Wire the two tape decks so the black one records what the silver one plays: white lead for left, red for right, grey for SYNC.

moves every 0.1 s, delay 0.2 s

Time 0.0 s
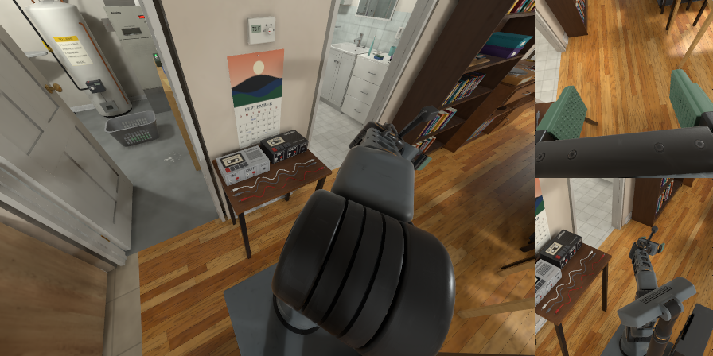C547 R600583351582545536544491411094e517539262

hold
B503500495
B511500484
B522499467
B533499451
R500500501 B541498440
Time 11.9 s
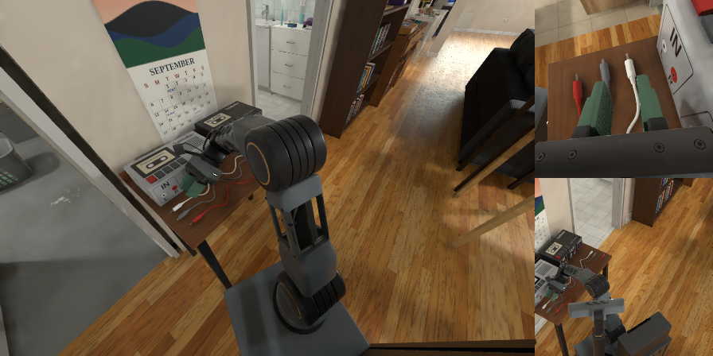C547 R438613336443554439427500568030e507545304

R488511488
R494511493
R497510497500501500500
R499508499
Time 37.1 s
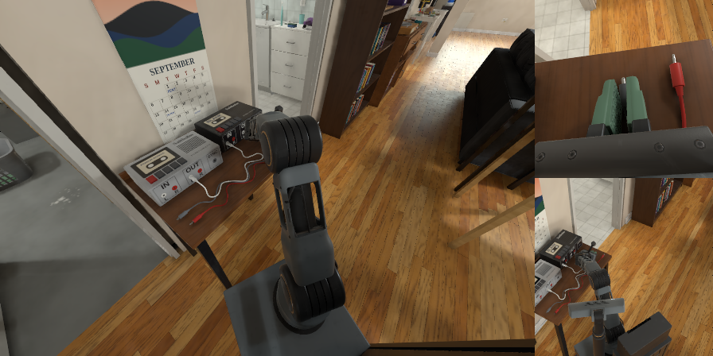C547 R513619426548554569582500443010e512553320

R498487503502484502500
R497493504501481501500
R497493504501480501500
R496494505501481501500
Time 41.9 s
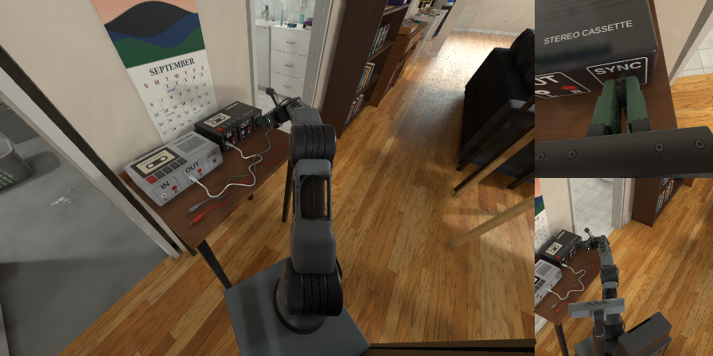C547 R493612443432555549559500581010e526565335

R495499504
hold
hold
R499500501
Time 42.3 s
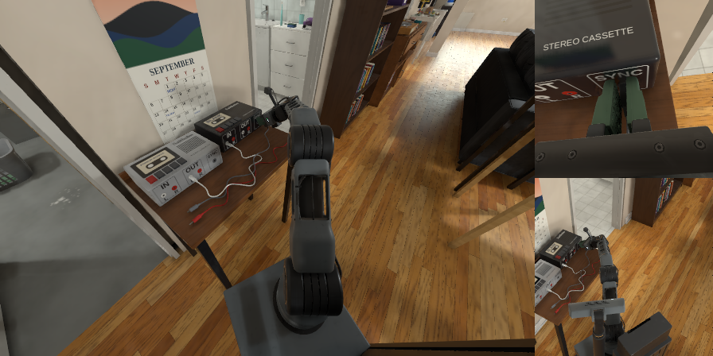C547 R492612444432556548559501581010e525566336

R501500500
R502499499
hold
hold
R500499499500500500520
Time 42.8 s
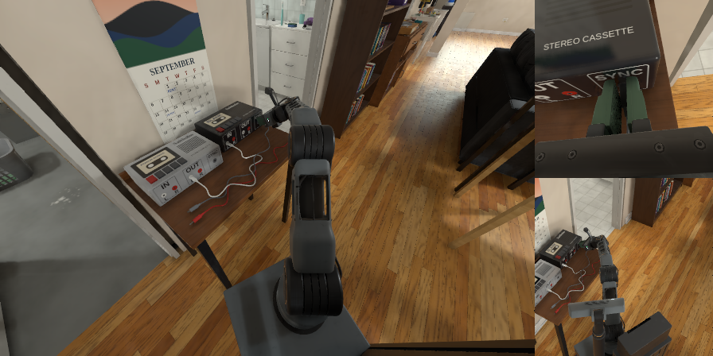C547 R492612443432555549559500581010e526566336

hold
R501499499
hold
R500501500
hold
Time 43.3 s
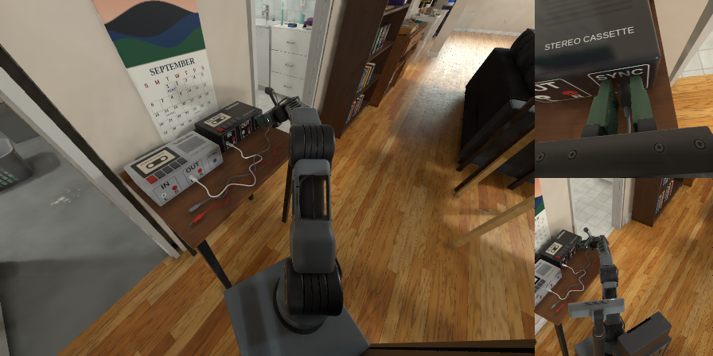C547 R492612443432555549559500581022e526565335

hold
hold
R506486496501501500500
R509474489503501500500
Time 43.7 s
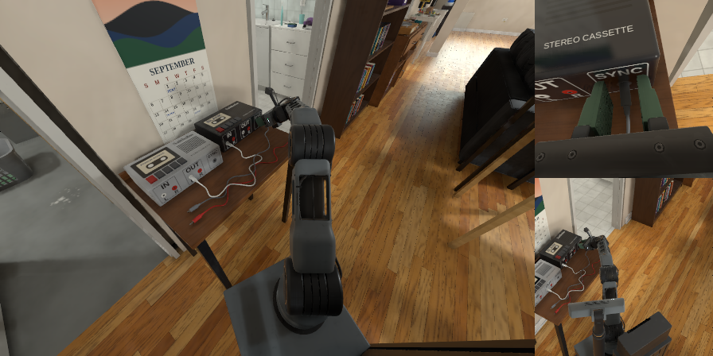C547 R492612443432555549559500581030e526566335

R501474471502494498500
R488487455500487496500
R480493446499483495500
R478497444499482495500
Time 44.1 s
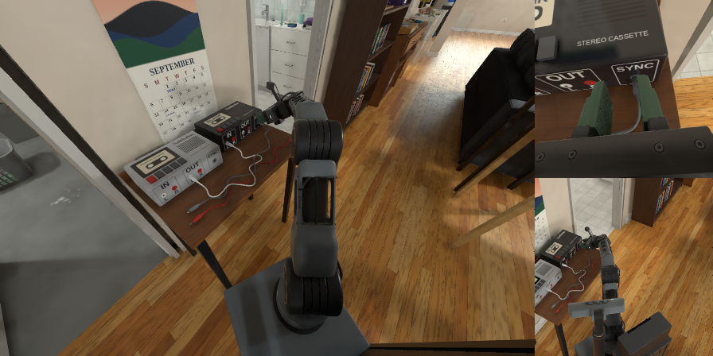C547 R493604435431555547555497584030e526559330

R477499445499481496500
R477500445499480497500
R477502445499480497500
R477502446499480498500
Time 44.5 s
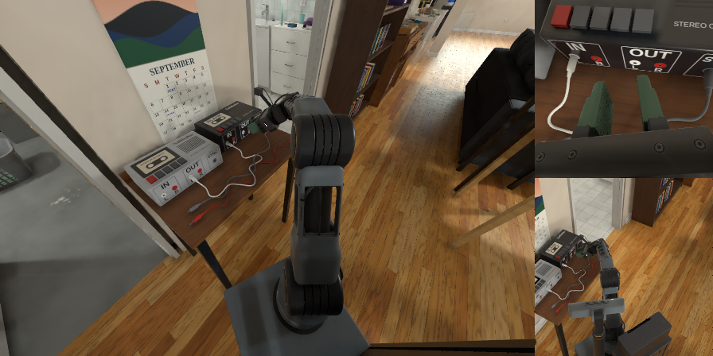C547 R484602412425559528531495595030e524549317

R477502448499480499500
R478503450499479499500
R479504451499479499500
R480504452499480500500
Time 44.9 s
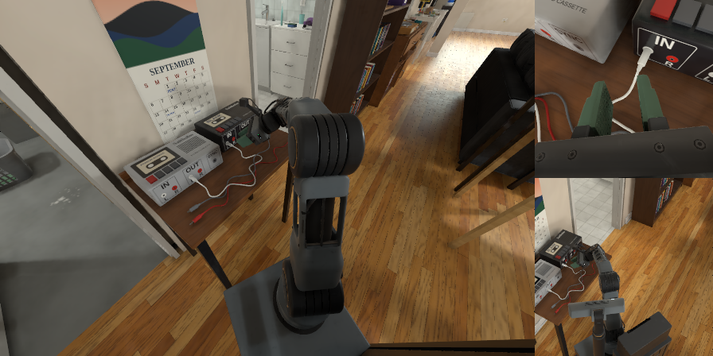C547 R475603390421562506503495600030e522544307

R480505453499480501500
R480505455499480501500
R481505457499480501500
R482505458498479502500
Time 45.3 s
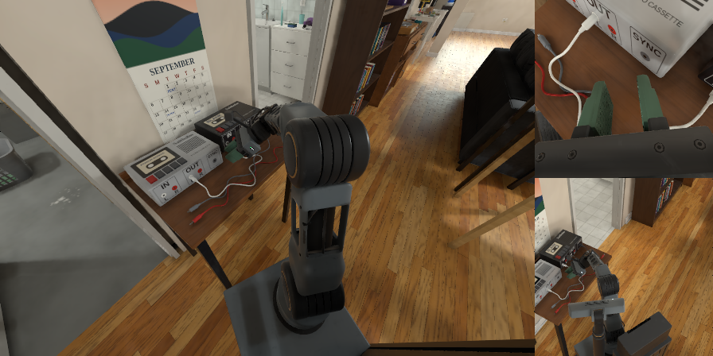C547 R466605370423561483475496597030e520542301

R482506459498480502500
R483507461498480502500
R483507463498480502500
R484508466497481502500
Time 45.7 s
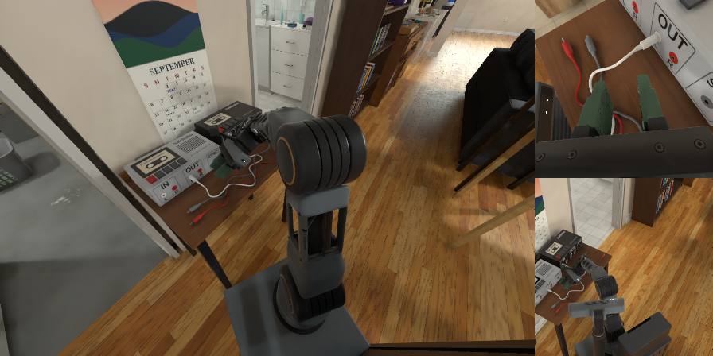C547 R459607352430559460448496586030e518541298

R487509475496485501500
R491510486496490500500
R494508493498494500500
R496506495498497500500
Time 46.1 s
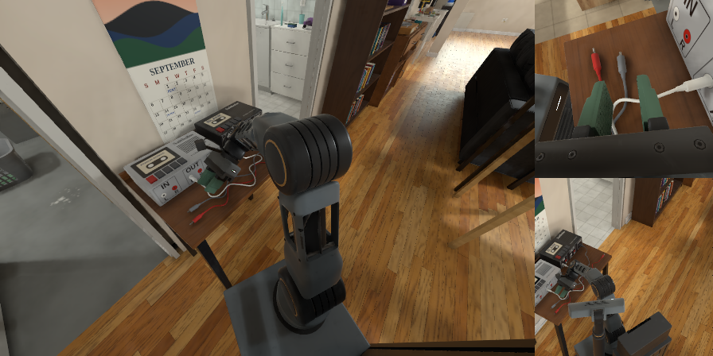C547 R453610339441556442429499570030e514542300

R499503498499499500500
hold
hold
hold
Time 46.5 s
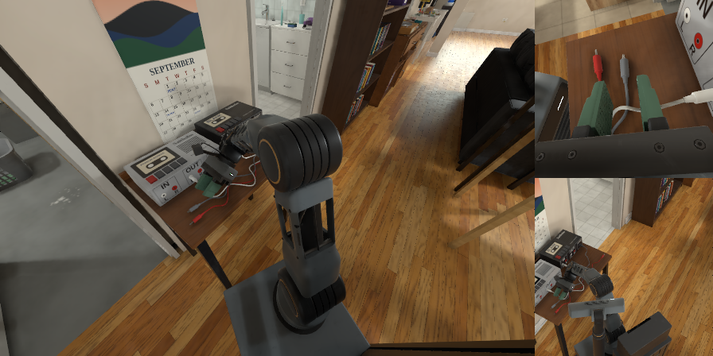C547 R451613338444554438426500567030e512543302

R490502489500502500500
R481505478500504500500
R480508478
R486510486
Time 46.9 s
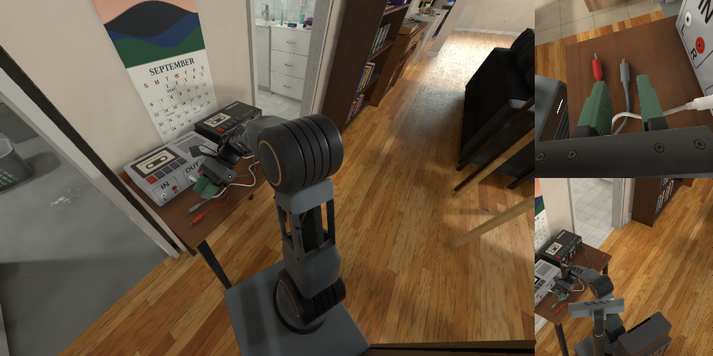C547 R450613336443554439427500568030e512543301

R493511493500501500500
R498510497
R500508499
R499506500
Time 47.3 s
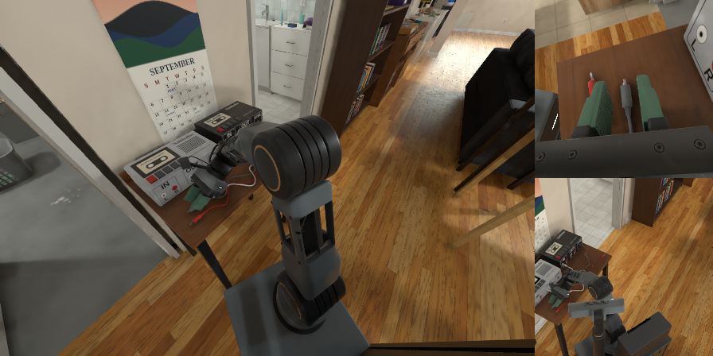C547 R443617329441555441429500571030e511542299

hold
hold
hold
R500502501500500500470
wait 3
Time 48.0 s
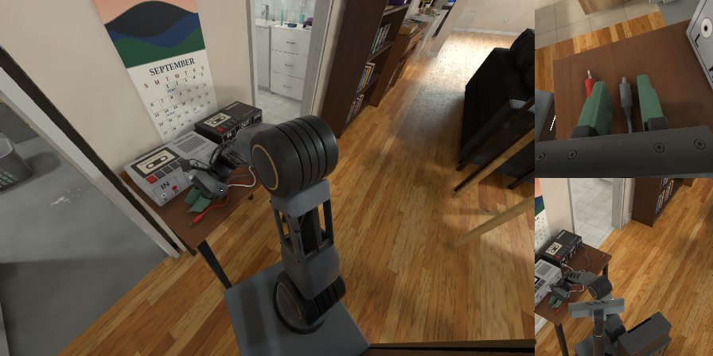C547 R443619329441554440429500570030e510543300

hold
hold
hold
hold
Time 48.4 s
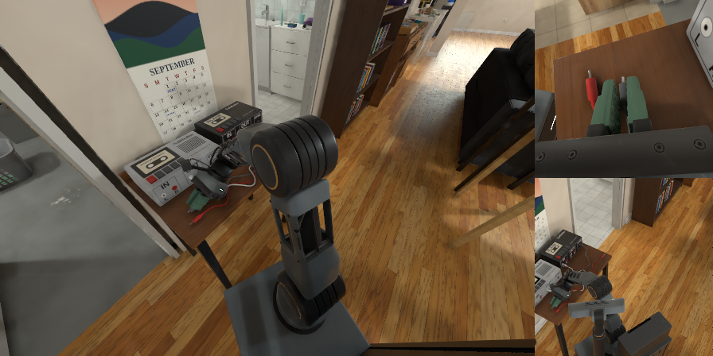C547 R443619329441554440429500570010e510543300

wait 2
R499488500504502502500
R500477500507505504500
R503475503507511504500
R506484509504516503500
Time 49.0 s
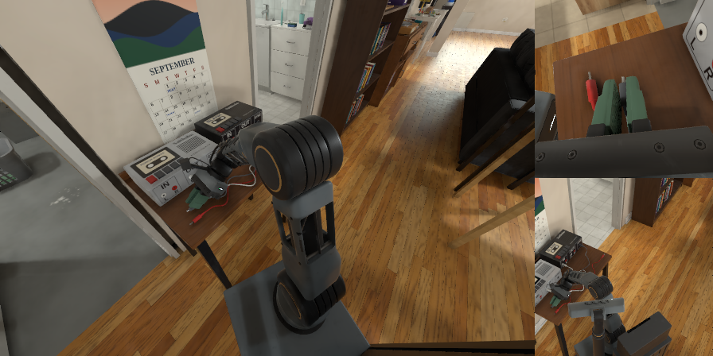C547 R443616329439555444431496572010e511542298

R508489512503518503500
R509491514503519503500
R509492514502519502500
R509493515501519502500
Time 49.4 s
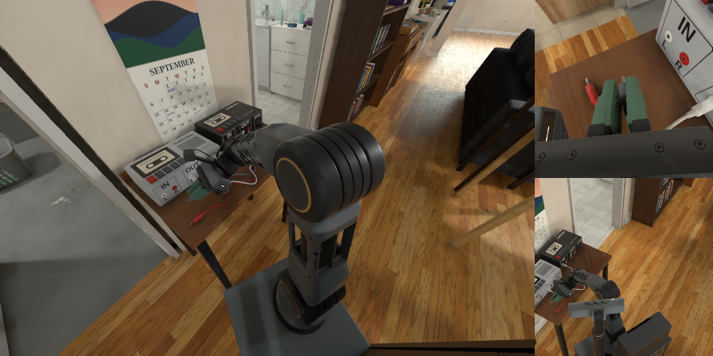C547 R445610332427555460446489583010e518539288

R510495515501519502500
R511496515501518501500
R511496516501519501500
R511496517500519502500
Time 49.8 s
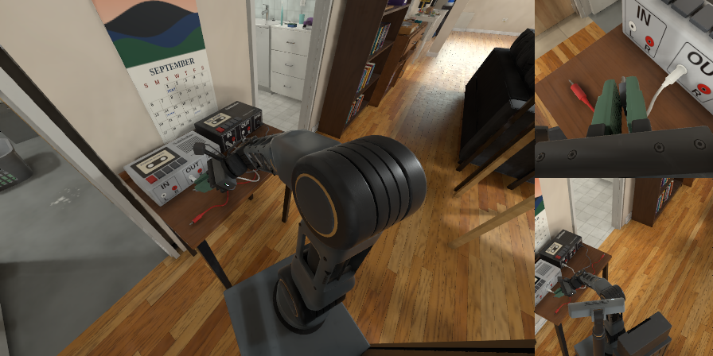C547 R450606339416553486475485596010e523538280

R511496517500519502500
R511498518499519502500
R512498518499519502500
R512499519498519502500
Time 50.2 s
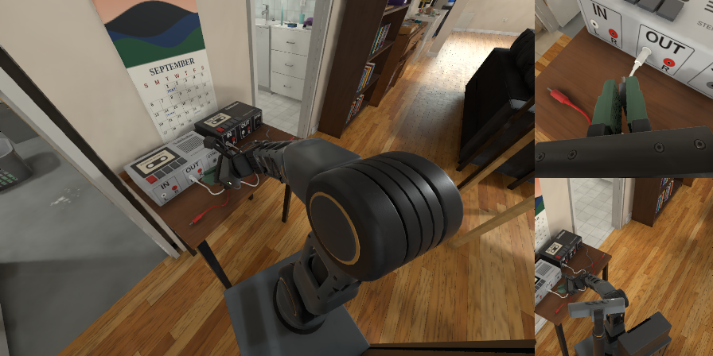C547 R455605347415551510503485599010e526537274

R512499520498519501500
R511500521498518501500
R511501521497518502500
R510503522496519502500
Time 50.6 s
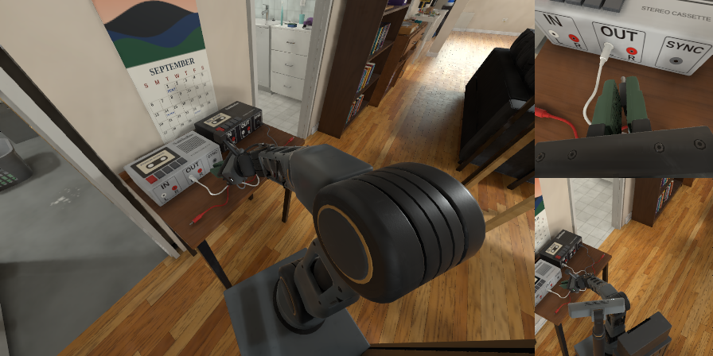C547 R460604355419549532530488595010e527538270

R508505524495519501500
R505507523495517501500
R498513519494511500500
R492517513494506499500
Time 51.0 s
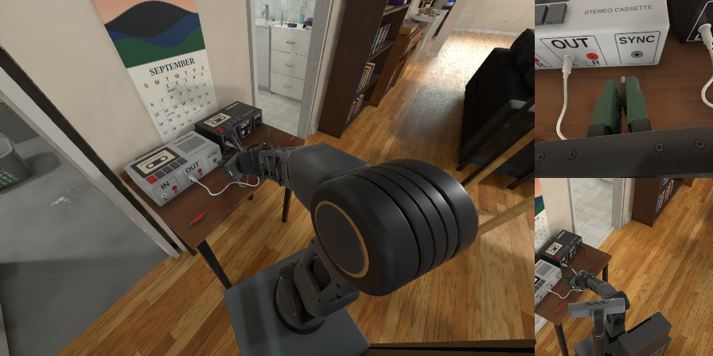C547 R464606365429550550555495583010e527537271

R490513509
R493504506
R496501503
hold
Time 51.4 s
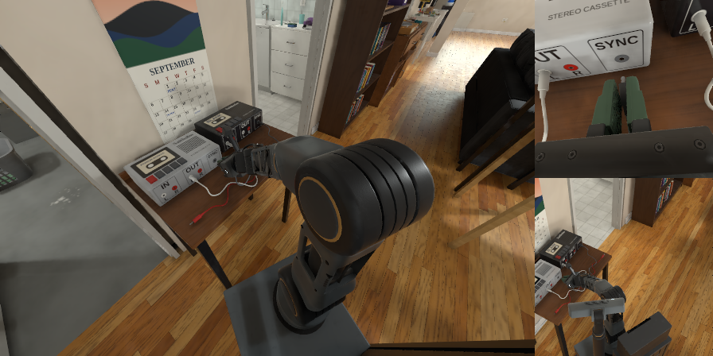C547 R461611370434554552562499579010e523537279

hold
hold
R495499504499500500500
R490499508
R489500509
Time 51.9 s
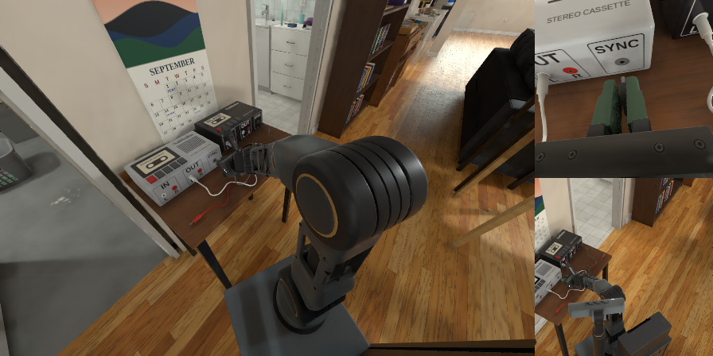C547 R460611370434554552561499579010e523538280

R492499507
R495500503
R498499501
hold
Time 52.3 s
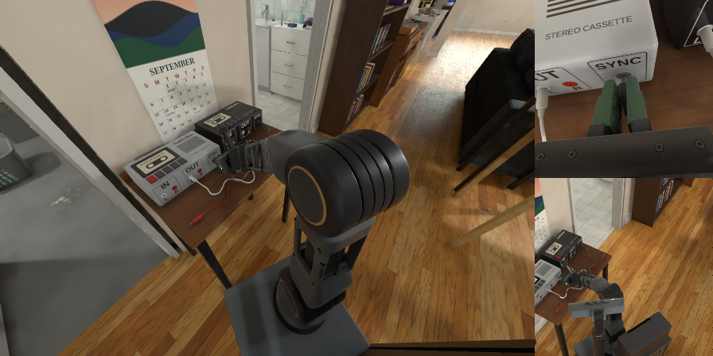C547 R456611374434554551561500579010e521538284

hold
R497500502500500500500
R495500504
R493499505
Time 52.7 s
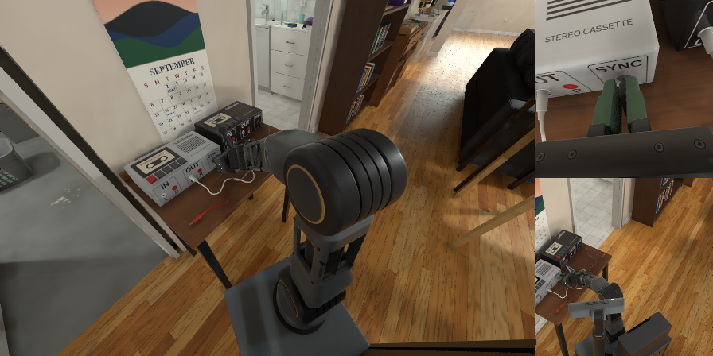C547 R456611374434555552562500579010e521538284

R492499506
hold
hold
R498499501
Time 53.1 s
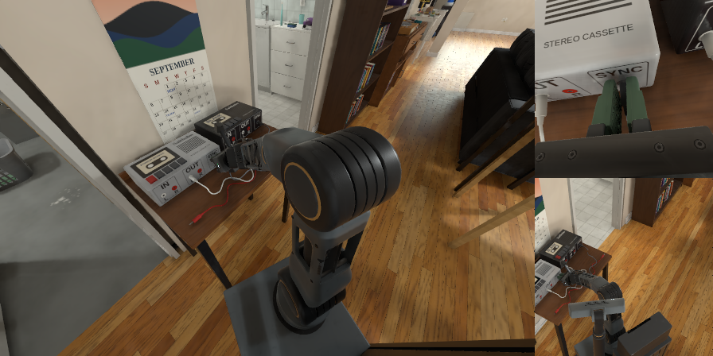C547 R454611375435555551562500579010e520538285

R501499499
hold
R501499499
hold
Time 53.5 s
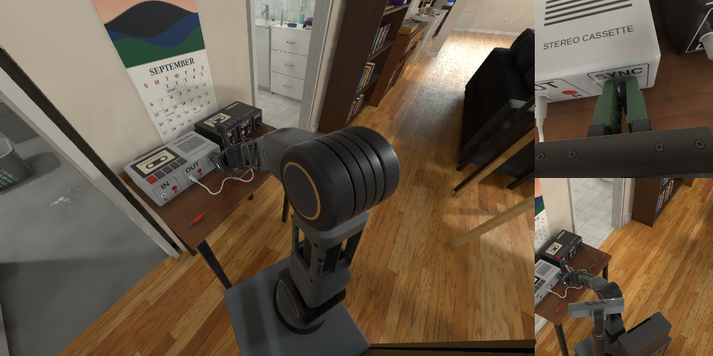C547 R454611375434555552562500579010e520538285

hold
R501499499500499500520
hold
hold
hold
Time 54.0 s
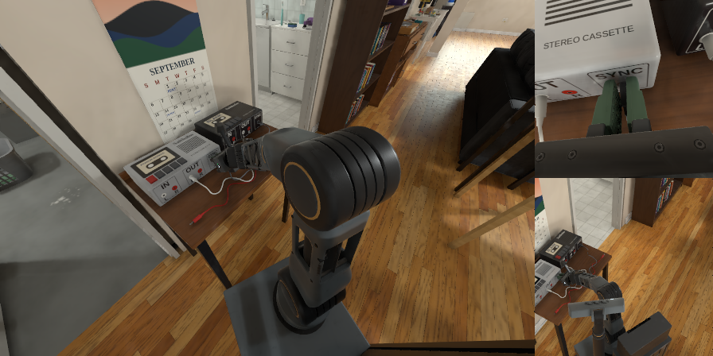C547 R454611375434555551561500579010e520538285

hold
hold
hold
hold
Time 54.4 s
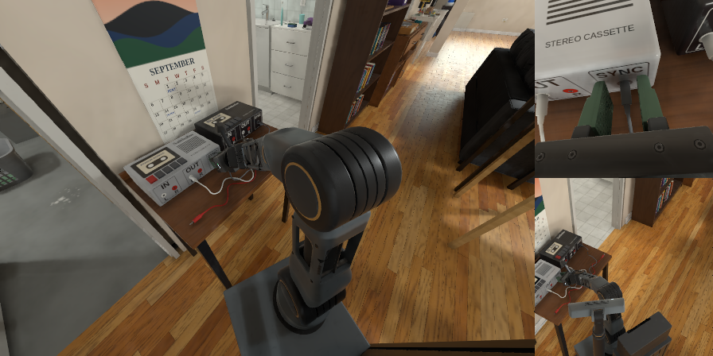C547 R455611375434555551561500579030e520538285

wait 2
R505486495503501502500
R510474490506501503500
R510476485507494501500
R505487483506487499500
R503494481506483498500
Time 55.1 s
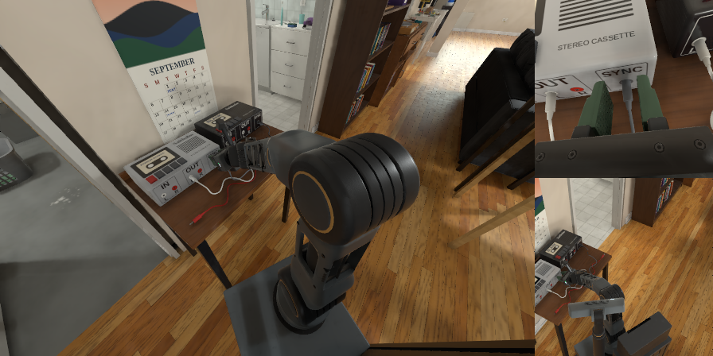C547 R457606373433551554562498579030e523538280

R502496479505482498500
R502498479504482497500
R501499479504482497500
R500501480503482497500
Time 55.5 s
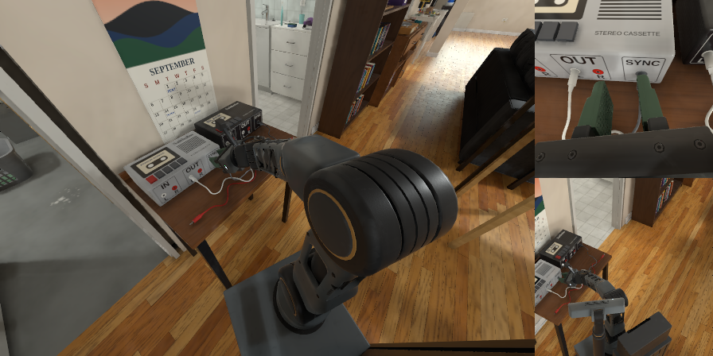C547 R458602365423548542543490590030e525537274

R500502480502482498500
R500502481502482498500
R500503481501481497500
R499504481500481497500
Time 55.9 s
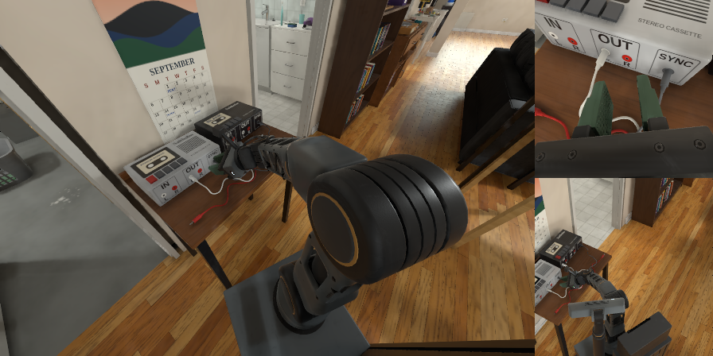C547 R459602356417550523517484597030e526537273

R500504482500482498500
R499504483500482498500
R499505484499482497500
R499505484498481497500
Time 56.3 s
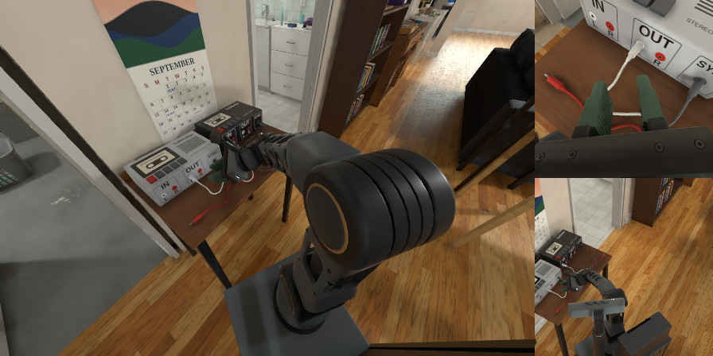C547 R459603348415553501490483598030e525537275

R499504484498481498500
R498505485498482498500
R498505486497482498500
R498505487496482498500
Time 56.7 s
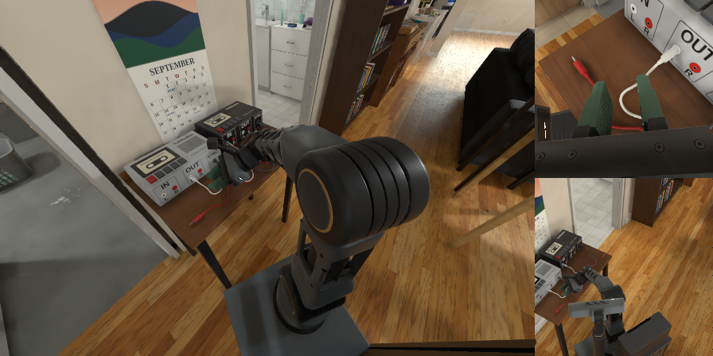C547 R458605341420556477463485592030e523538281

R499506487496482498500
R498506487496482498500
R497506489496483498500
R496508490496485498500
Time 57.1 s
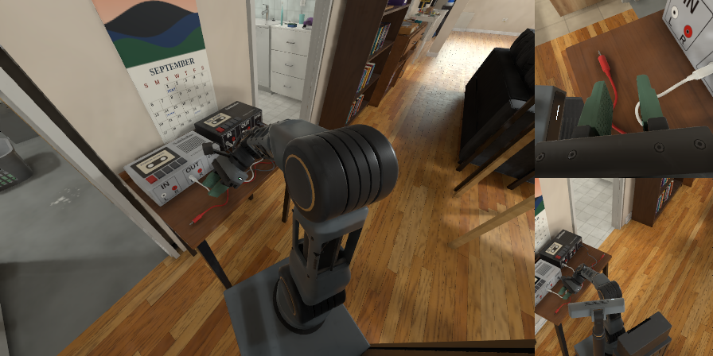C547 R458608335431557454440491579030e520539288

R495509490496487498500
R495508492497492498500
R496506496498496499500
R498503498
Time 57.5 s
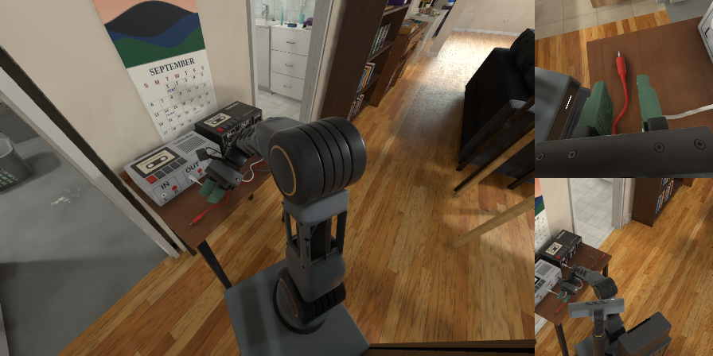C547 R456611330446555437423498564030e515541295

R499501499499499500500
hold
hold
R492502489
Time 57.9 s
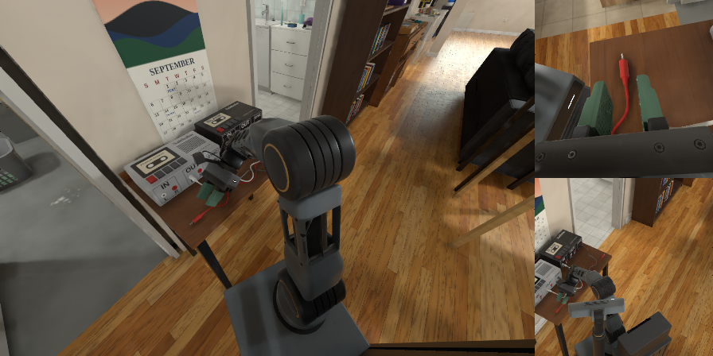C547 R455613329449554434421500561030e514541297

R484504478
R484507477
R489510484500500499500
R494511492
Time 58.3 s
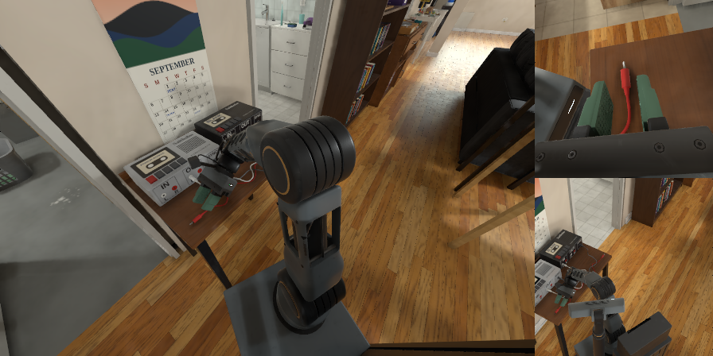C547 R452613324449554433421500561030e513541295

R498510497
R500508500
R500506500
hold
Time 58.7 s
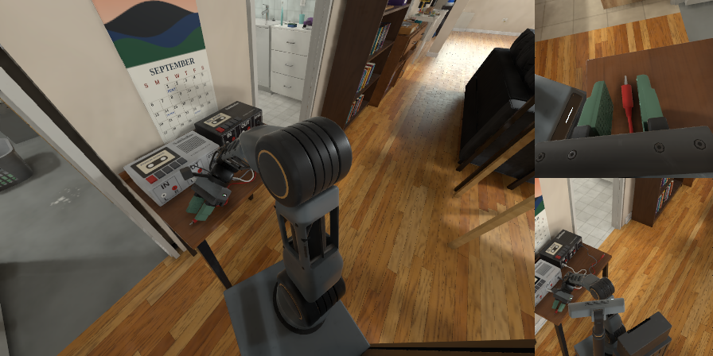C547 R449618320449555433420501561030e512541295

R500501500
hold
hold
R500501500500500500470
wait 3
